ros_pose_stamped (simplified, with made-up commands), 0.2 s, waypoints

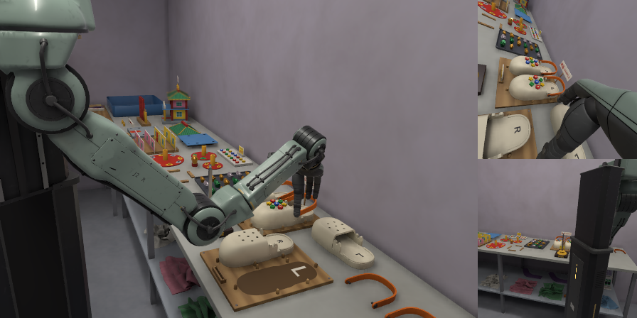R 270 644 176, 0 0 -100, -29 96 0, 115, tips 20 -13 147, 27 120 151, 6 125 150, -17 127 145. Base. Camera 689 -320 667, -53 78 -33, 82 57 4
pose: {position: {x: 0.2702, y: 0.6444, z: 0.1760}, orientation: {x: -0.148, y: 0.989, z: 0.000, w: 0.001}}
gripper: {position: 0.1152}
thumb: {thumb_x: 0.0199, thumb_y: -0.0130, thumb_z: 0.1474}
index: {index_x: 0.0267, index_y: 0.1198, index_z: 0.1507}
middle: {middle_x: 0.0055, middle_y: 0.1255, middle_z: 0.1499}
ring: {ring_x: -0.0166, ring_y: 0.1266, ring_z: 0.1455}
base: {forward: 0.0000, left: 0.0000, turn_left: 0.000}

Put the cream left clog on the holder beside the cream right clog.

pose: {position: {x: 0.2702, y: 0.6446, z: 0.1693}, orientation: {x: -0.148, y: 0.989, z: 0.000, w: 0.001}}
thumb: {thumb_x: 0.0200, thumb_y: -0.0132, thumb_z: 0.1478}
index: {index_x: 0.0269, index_y: 0.1248, index_z: 0.1488}
middle: {middle_x: 0.0056, middle_y: 0.1257, middle_z: 0.1499}
ring: {ring_x: -0.0165, ring_y: 0.1259, ring_z: 0.1455}
